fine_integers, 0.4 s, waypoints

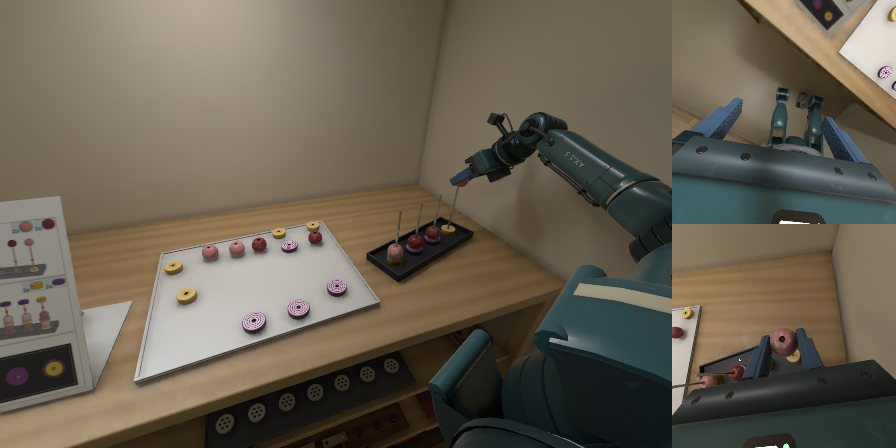R 399 -750 174, 69 -15 -71, -21 -98 0, 35. L 376 181 323, 0 0 -100, 0 -100 0, 110. Base. Head -41 31. Camera 98 -59 446, 65 -56 -51, -66 -76 0
39908,-74999,17374,28105,-2991,11619,3484,37585,18084,32321,-31414,-24,1,11000,0,0,0,-7147,5403

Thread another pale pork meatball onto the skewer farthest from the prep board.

40061,-74987,14930,28086,-2995,11656,3002,37539,18065,32349,-31414,-25,0,11000,0,-1,0,-7136,5402
